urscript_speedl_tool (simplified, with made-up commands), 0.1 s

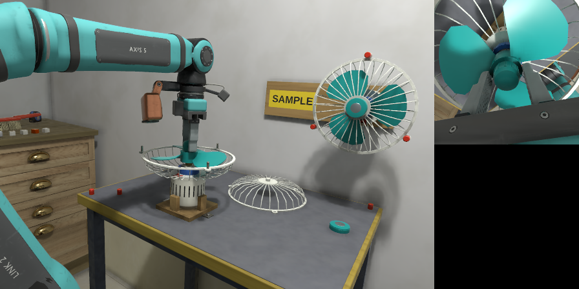R -64 157 749, 0 100 0, 38 0 -93, 44. Camera 1185, 1 20 98, 100 -6 0

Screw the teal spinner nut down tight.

speedl(in_tool([0.003, 0.001, -0.004, 0.00, -0.01, 0.20]), a=5)
rq_move(161)
